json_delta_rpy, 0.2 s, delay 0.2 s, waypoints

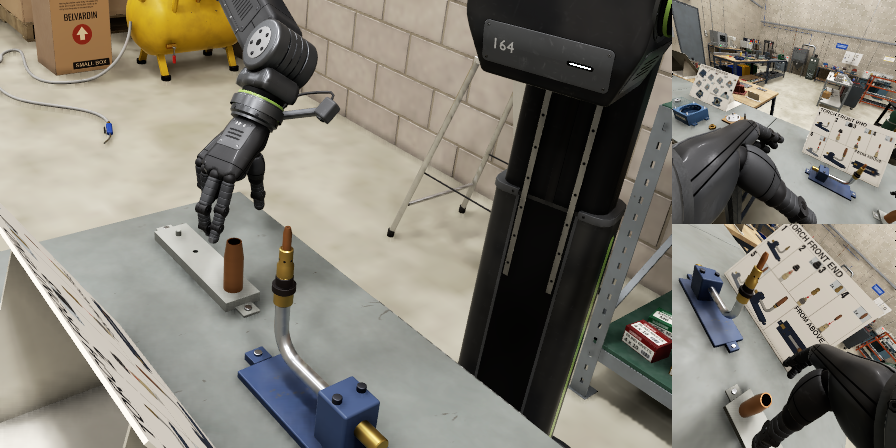R 564 -169 118, 0 0 -100, 99 11 0, 80, tips 12 -10 103, 20 89 105, 5 77 106, -8 33 56, -18 33 50. L 399 313 401, 32 -71 -63, -89 -45 6, 81, tips 13 10 103, 18 -89 104, 3 -89 105, -11 -90 102, -24 -88 86. Base. Camera 1141 381 570, -71 -50 -49, -61 79 9

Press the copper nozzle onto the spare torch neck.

{"right": {"position": {"x": 0.5, "y": -0.2, "z": -7.6}, "rotation": {"roll": -0.1, "pitch": -0.4, "yaw": 0.0}, "grip": 1.00, "thumb": {"thumb_x": 0.0, "thumb_y": 2.3, "thumb_z": 0.8}, "index": {"index_x": 0.3, "index_y": -3.4, "index_z": 1.1}, "middle": {"middle_x": 0.5, "middle_y": 6.8, "middle_z": 0.2}, "ring": {"ring_x": -0.1, "ring_y": 0.9, "ring_z": -1.0}, "little": {"little_x": 0.2, "little_y": 0.1, "little_z": 0.0}}, "left": {"position": {"x": -0.2, "y": 0.1, "z": 0.0}, "rotation": {"roll": 0.0, "pitch": -0.1, "yaw": 0.0}}, "base": {"forward": 0.0, "left": 0.2, "turn_left": 0.0}}
